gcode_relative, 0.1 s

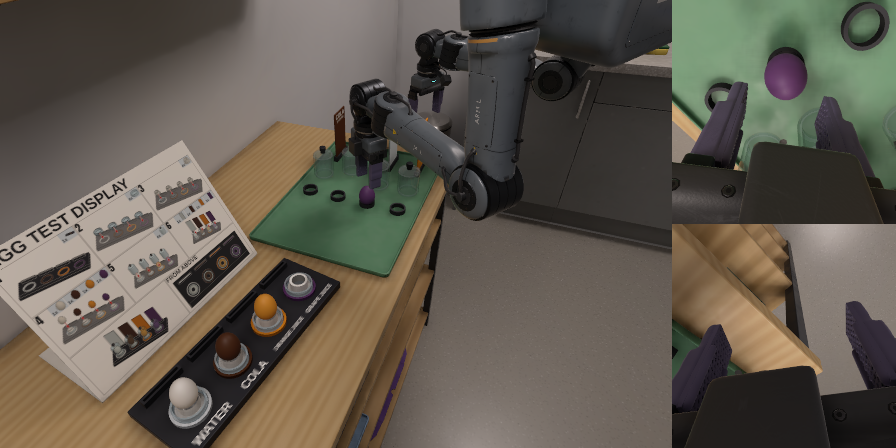R 523 -148 92, 0 0 -100, 0 -100 0, 94. L 346 222 90, 0 0 -100, 99 -17 0, 57. Base. Camera -367 797 680, 65 -43 -63, -58 -81 -4

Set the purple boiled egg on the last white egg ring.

T2 G91 G1 X0.4 Y1.0 Z-5.0
